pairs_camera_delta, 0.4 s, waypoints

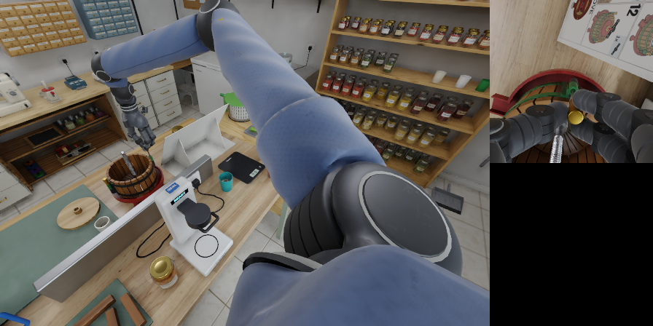R -463 -83 954, -1 74 68, 93 25 -26, 2, tips 0 -14 176, 15 10 178, -15 10 178. Base. Head -53 43. Camera 810, 0 -73 -69

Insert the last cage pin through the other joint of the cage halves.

position x=+1 y=+8 z=+7 rotation rx=+0.2 ry=+0.0 rz=+0.0 grip=-2 thumb thumb_x=+0 thumb_y=+4 thumb_z=-2 index index_x=+0 index_y=-3 index_z=-1 middle middle_x=+0 middle_y=-2 middle_z=-1 | base forward=+0 left=+0 turn_left=+0.0
